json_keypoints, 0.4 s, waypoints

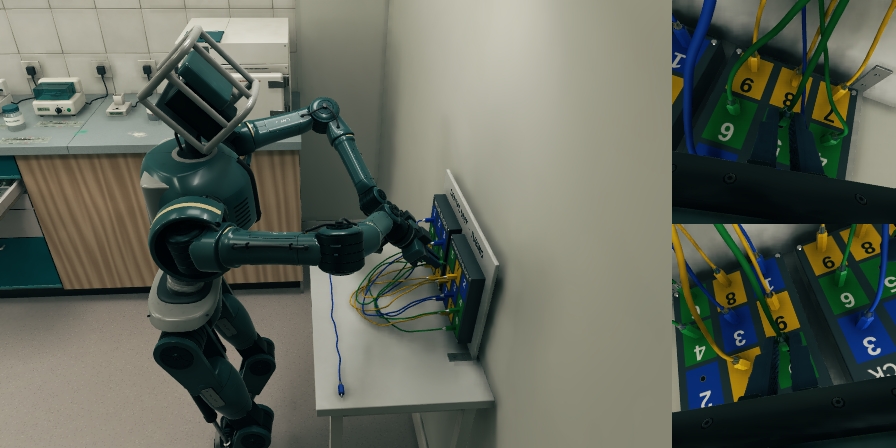R 611 -55 186, 71 10 -70, 0 99 14, 12. L 611 90 125, 70 -9 -70, -1 99 -13, 12. Base. Camera 272 -1084 1016, 6 82 -56, 100 -7 1
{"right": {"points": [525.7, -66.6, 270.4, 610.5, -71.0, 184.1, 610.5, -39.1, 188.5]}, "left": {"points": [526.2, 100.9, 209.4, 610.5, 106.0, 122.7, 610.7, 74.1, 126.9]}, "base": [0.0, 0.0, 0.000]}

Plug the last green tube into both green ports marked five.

{"right": {"points": [536.2, -67.7, 271.0, 620.3, -66.1, 184.8, 620.3, -46.3, 187.5]}, "left": {"points": [536.8, 103.6, 209.1, 621.1, 102.1, 123.1, 621.2, 82.2, 126.0]}}
